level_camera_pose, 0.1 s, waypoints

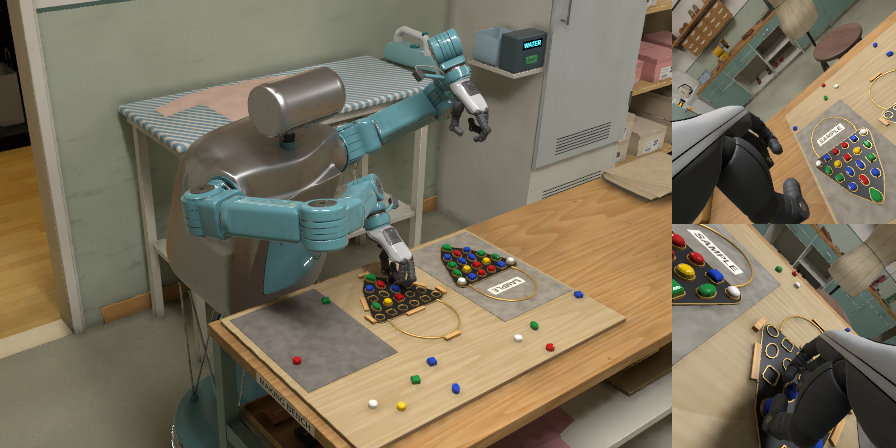R 148 1000 1623, 0 100 0, 58 0 -82, 9, tips 17 30 105, 18 65 108, 6 44 69. L 315 726 1816, 0 100 -1, -65 1 76, 21, tips 16 -22 107, 17 -72 108, 6 -44 74. Base. Camera 1842, 0 46 89, 100 -1 0
R537750656500600500558500418009t500500500i500500500m500500500 L579681704500600499435501576021t500500500i500500500m500500500 B500500500

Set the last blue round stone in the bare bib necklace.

R537755656500600500558500419010t501499501i499500500m500500505 L579682704500600500435500576021i499500500m500500499
